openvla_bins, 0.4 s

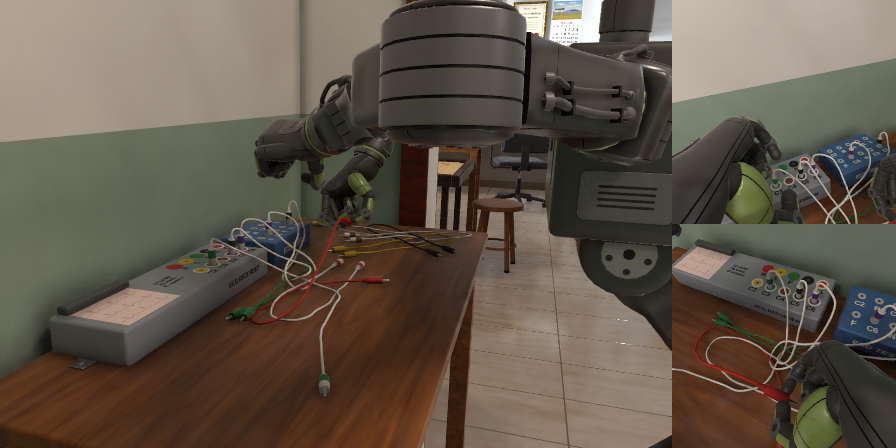R 24 9 976, 16 91 -37, -93 27 25, 1, tips 17 35 106, 19 57 107, 7 45 63, -10 42 56, -22 42 51. L -68 -72 849, -8 60 80, 85 46 -26, 22, tips 17 -21 106, 16 -73 108, 6 -44 74, -10 -40 66, -21 -39 60. Base. Camera 333, 1 -97 -23

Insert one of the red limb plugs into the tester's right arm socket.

94 111 131 87 77 94 1 128 128 128 128 128 128 128 128 128 128 128 128 128 128 128 141 133 175 130 126 129 59 128 128 128 128 128 128 128 128 128 128 128 128 128 128 128 128 128 128
